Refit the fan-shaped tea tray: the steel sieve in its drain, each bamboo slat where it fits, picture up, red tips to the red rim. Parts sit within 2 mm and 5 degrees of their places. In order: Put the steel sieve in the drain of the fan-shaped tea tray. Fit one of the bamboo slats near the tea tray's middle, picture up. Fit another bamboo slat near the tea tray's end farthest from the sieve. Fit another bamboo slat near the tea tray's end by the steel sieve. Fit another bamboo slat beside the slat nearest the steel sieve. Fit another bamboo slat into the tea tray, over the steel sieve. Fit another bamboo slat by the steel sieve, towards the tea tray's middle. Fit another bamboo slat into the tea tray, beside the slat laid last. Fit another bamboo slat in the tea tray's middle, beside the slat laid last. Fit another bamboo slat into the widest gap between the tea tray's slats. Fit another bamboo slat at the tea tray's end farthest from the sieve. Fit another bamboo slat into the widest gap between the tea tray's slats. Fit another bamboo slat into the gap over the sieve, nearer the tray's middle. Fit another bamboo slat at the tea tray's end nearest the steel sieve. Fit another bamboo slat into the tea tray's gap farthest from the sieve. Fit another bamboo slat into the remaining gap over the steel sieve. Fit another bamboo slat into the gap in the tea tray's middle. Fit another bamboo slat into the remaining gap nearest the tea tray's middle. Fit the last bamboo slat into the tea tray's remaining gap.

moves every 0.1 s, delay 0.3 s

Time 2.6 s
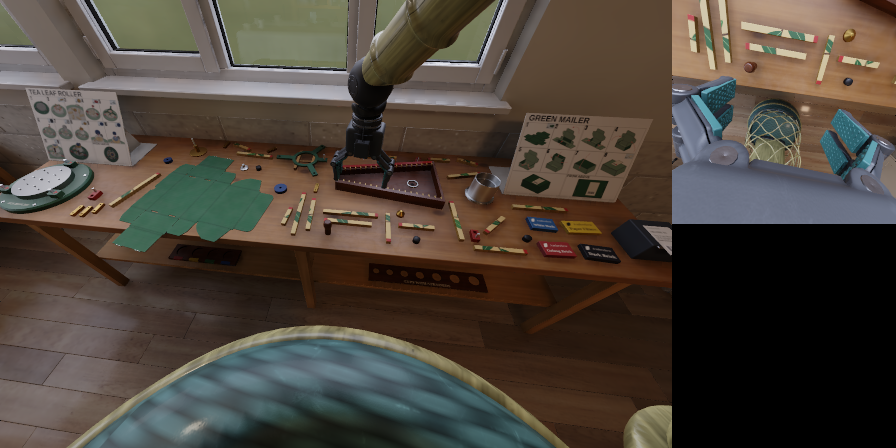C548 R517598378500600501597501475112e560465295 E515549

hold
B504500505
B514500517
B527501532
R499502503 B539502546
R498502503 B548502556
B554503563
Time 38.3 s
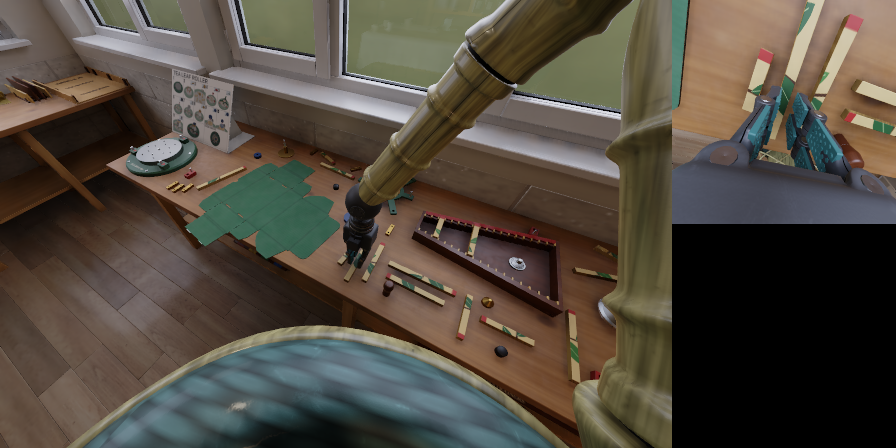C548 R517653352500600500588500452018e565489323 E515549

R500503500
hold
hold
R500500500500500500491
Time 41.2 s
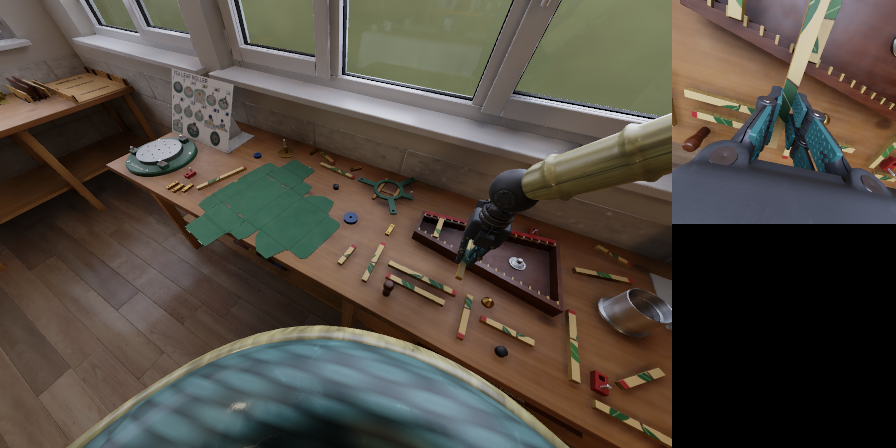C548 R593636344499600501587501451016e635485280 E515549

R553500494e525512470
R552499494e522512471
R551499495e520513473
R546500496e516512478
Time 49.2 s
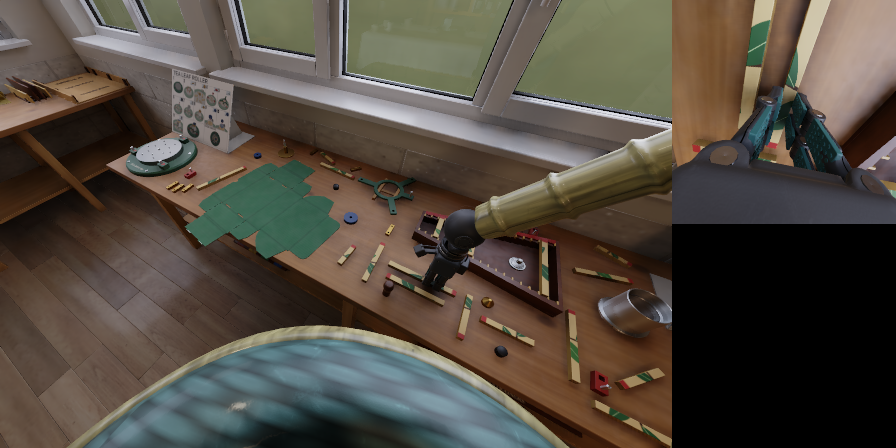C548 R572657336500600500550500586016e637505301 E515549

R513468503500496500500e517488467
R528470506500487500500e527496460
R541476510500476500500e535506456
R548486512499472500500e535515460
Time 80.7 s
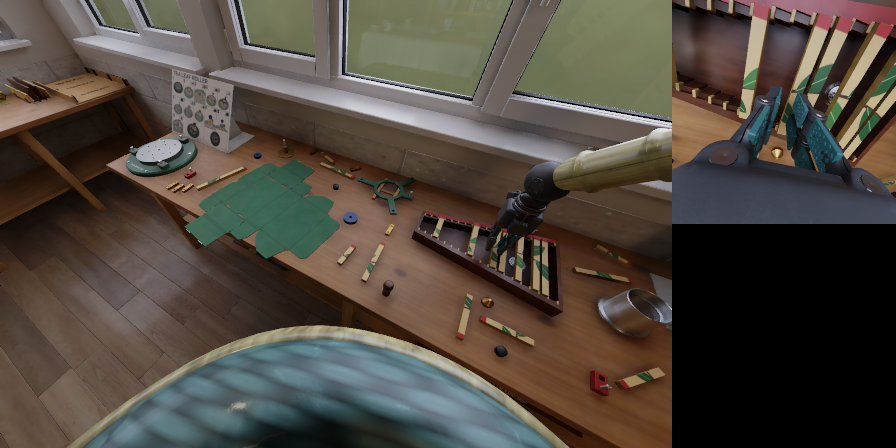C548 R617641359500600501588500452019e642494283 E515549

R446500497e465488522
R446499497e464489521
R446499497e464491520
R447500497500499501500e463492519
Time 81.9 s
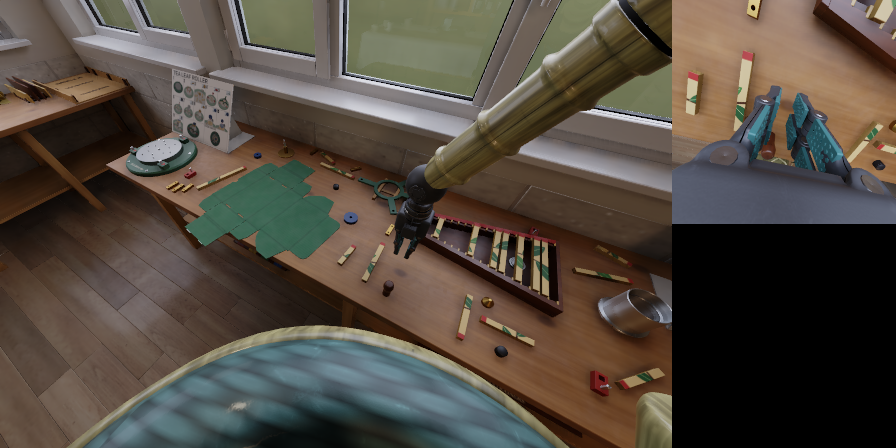C548 R545640353500600500588500453019e587480309 E515549

R480515499e478508514
R489516500e483509512
R495515500e488509510
R499513499e492508508
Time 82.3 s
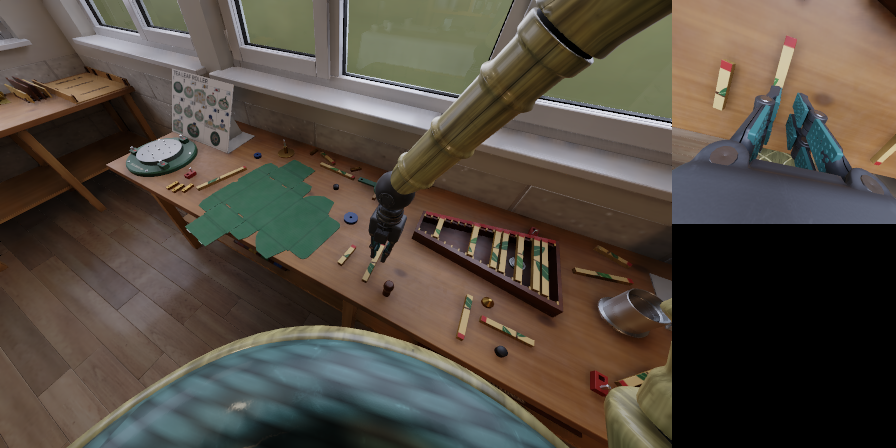C548 R531646352500600500588500453019e574482315 E515549

R500510499e494506506
R500505500e497503503
Re498501501
R500500500
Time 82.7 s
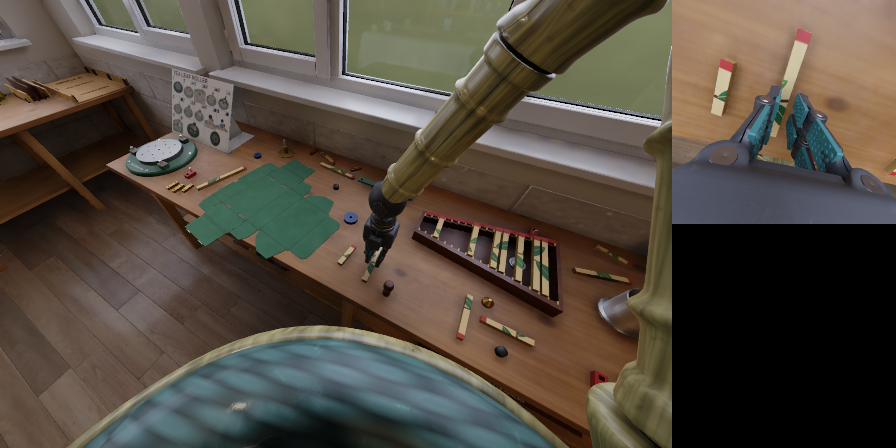C548 R530651352499600500588500453019e570485318 E515549

hold
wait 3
R499504500500500499500
R498508500
R498510501
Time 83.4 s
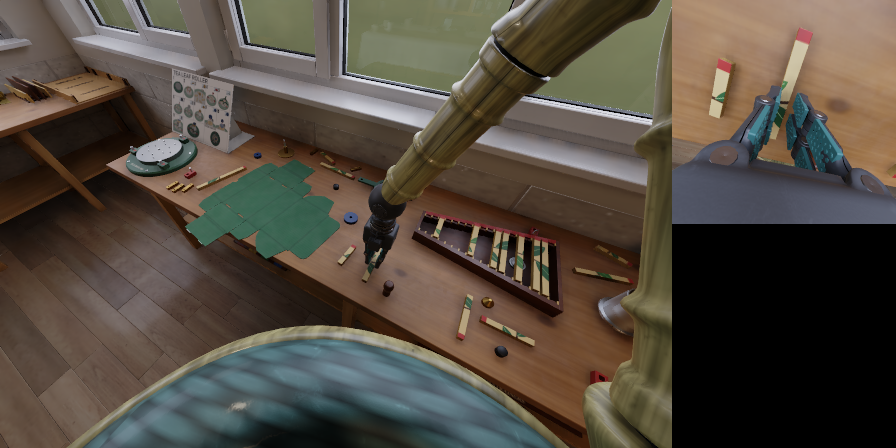C548 R530652352499600500588500453019e569486319 E515549

R499509501
R500506500
R500503500
R500501500
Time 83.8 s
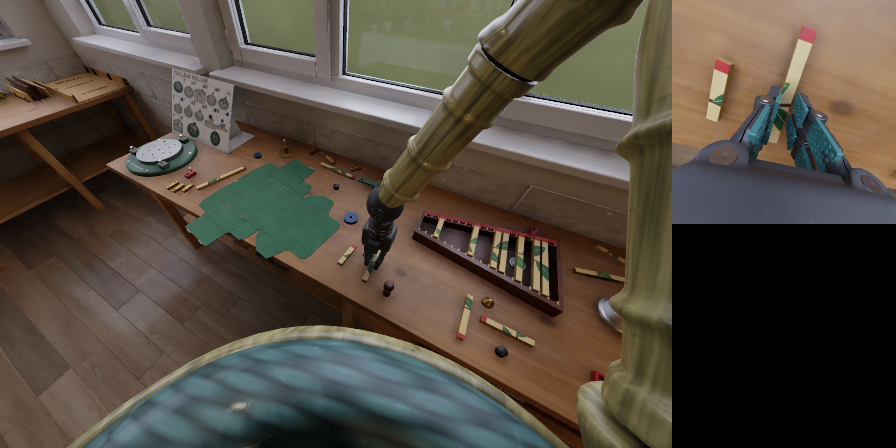C548 R530655352500600500588500453019e565488321 E515549

hold
R500500500500500500491
hold
hold
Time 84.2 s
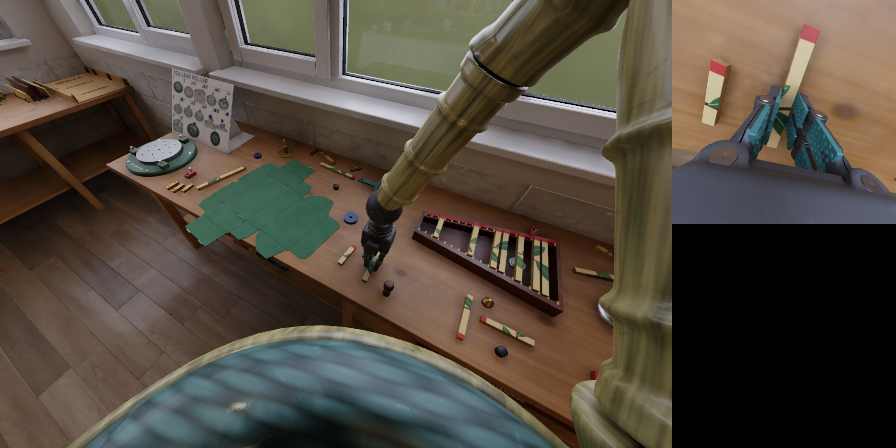C548 R530657352500600500588500453019e564488322 E515549

hold
R500498500
R500491500500500500494
R501483500e514490490
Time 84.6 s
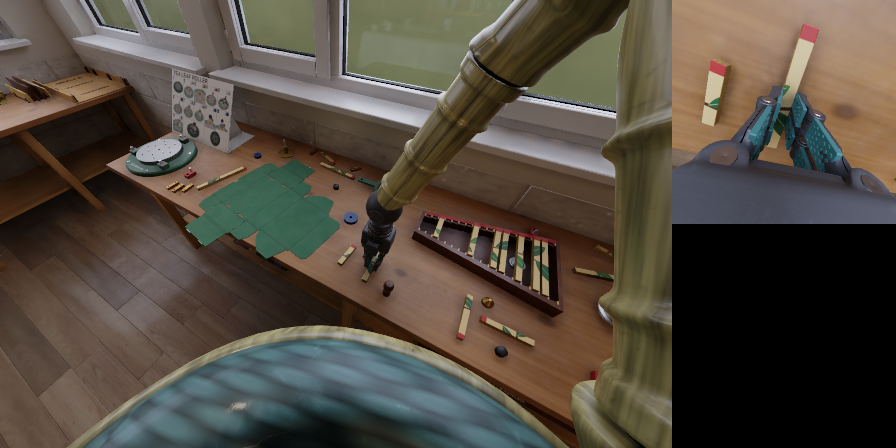C548 R529657352500600500588500453016e564489322 E515549

R505474500e523486484
R512469500e531483479
R526470502e541485477
R538476503e548490478
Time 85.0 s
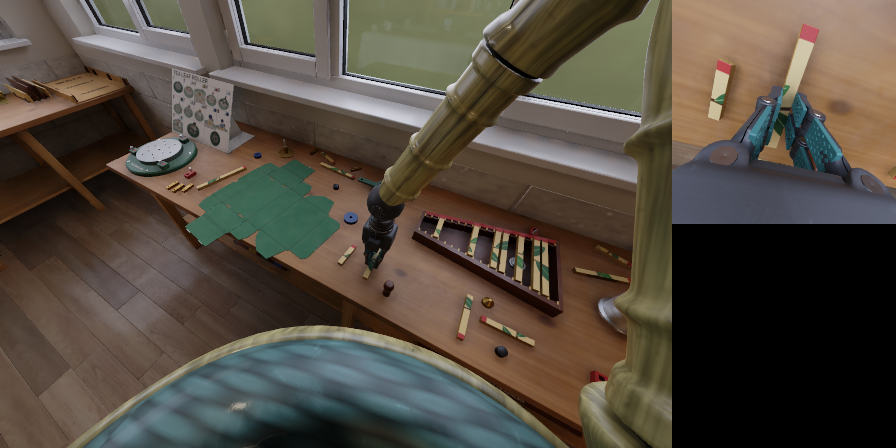C548 R530651352500600500588500453016e567486320 E515549

R546484505e549496480
R549491505e544500483
R549496505e541503484
R549498505e539505485
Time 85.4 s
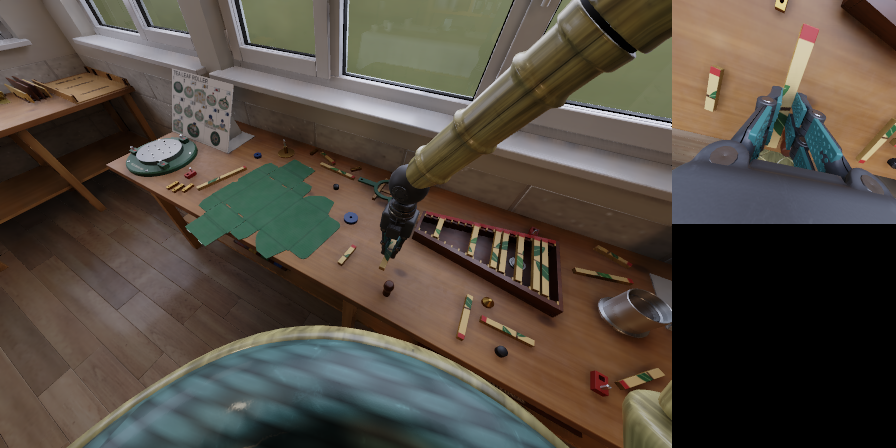C548 R543639354500600500588500453016e584480310 E515549

R550500506
R550500505500501500500
R549500505e536508483
R549500505e535509482
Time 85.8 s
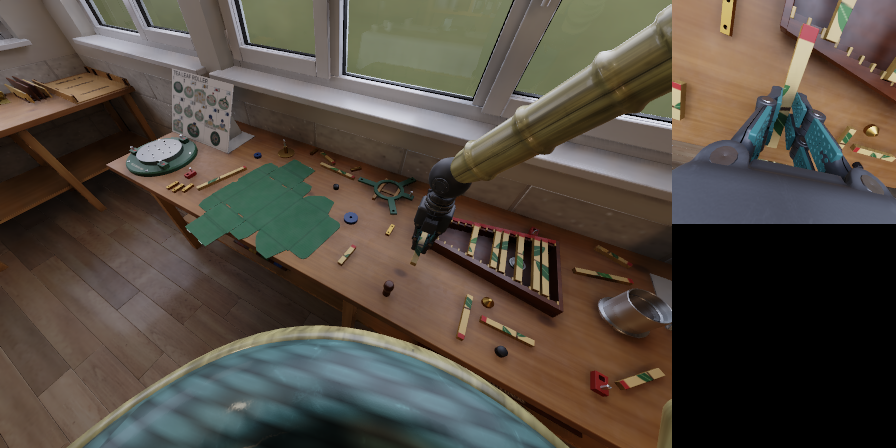C548 R565638356500600500588500453016e604481303 E515549

R550500505e533510482
R549499506e531511482
R547500505e528511483
R545500505e525511484
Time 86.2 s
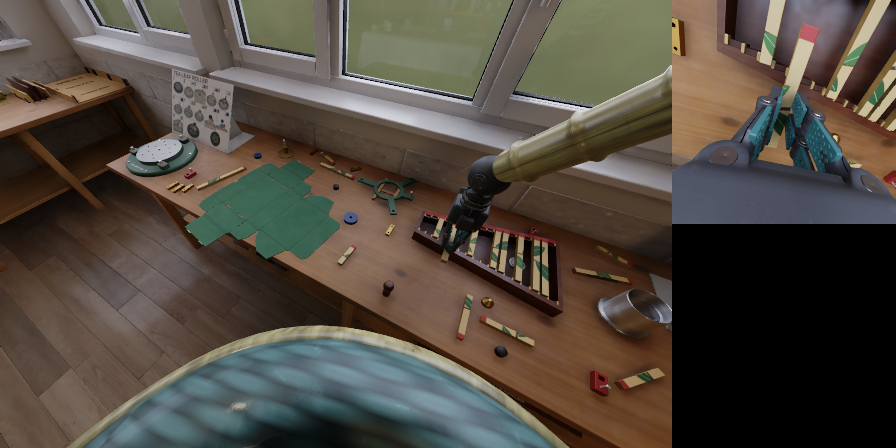C548 R587638359499600500588501452016e621485295 E515549

R540500505e522510486
R533501503e517509490
R525503503e512508494
R517505502
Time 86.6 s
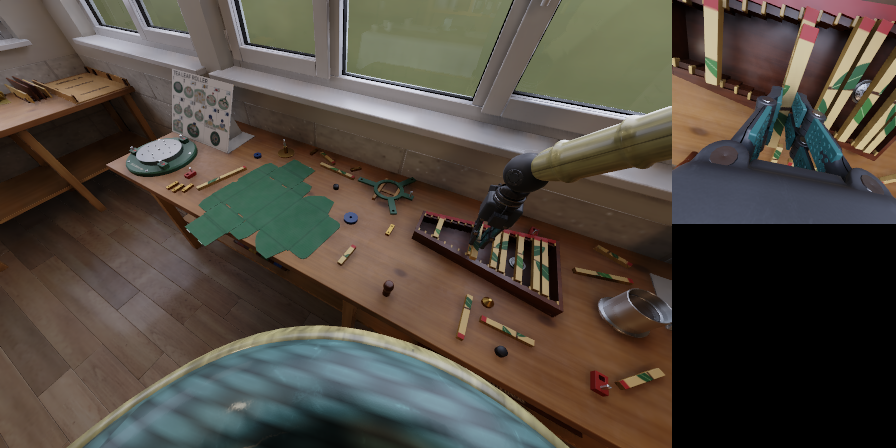C548 R610638362499600500588501452016e638492285 E515549

R510507501
R505507500
R501508500
R499508500
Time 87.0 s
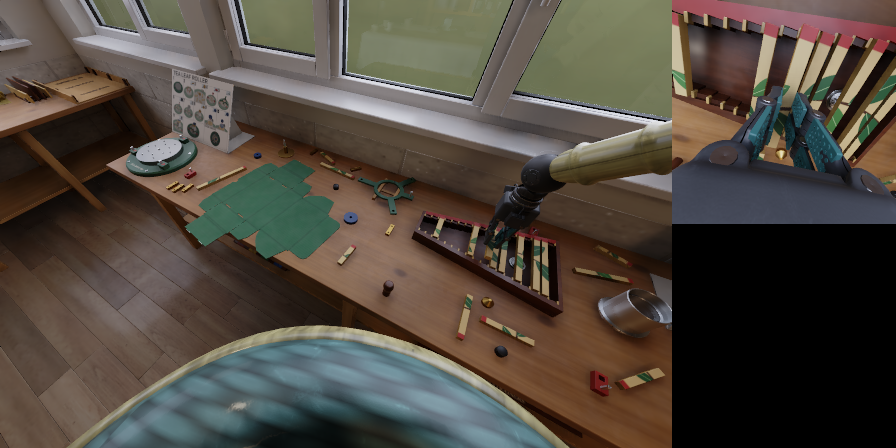C548 R619640363500600500588500452016e642495283 E515549

hold
R500501500
hold
hold
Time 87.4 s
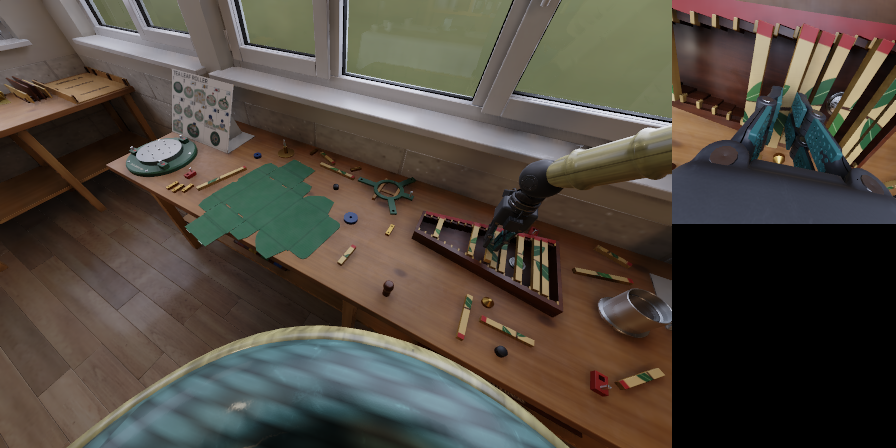C548 R619643363500600500588500452016e642496286 E515549

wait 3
R499502501500501500500
R500504501
R500505500
R500505500
